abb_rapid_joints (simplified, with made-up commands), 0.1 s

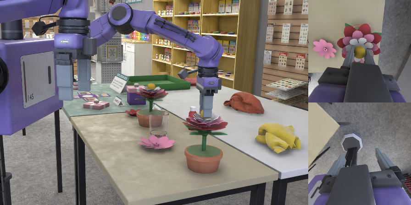R joints 153 68 61 127 -10 -126 101, 342 -247 342, 0 0 -100, 0 -100 0, 94. L joints 126 8 25 63 -4 -81 59, 626 183 202, 1 0 -100, 28 -96 0, 34. Torso joints 832. Base. Camera 631 -946 486, -15 96 -22, 99 16 2
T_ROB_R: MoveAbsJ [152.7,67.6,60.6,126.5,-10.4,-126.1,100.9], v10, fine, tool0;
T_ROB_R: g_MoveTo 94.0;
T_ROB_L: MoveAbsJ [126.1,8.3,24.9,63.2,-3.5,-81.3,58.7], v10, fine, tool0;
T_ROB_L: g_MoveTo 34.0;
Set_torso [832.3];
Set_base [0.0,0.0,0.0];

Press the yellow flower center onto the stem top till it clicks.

T_ROB_R: MoveAbsJ [152.1,66.9,60.7,125.7,-10.7,-125.8,100.4], v40, fine, tool0;
T_ROB_L: MoveAbsJ [123.8,8.0,24.6,62.0,-3.9,-80.2,57.9], v100, fine, tool0;
T_ROB_L: g_MoveTo 24.2;
Set_torso [831.4];
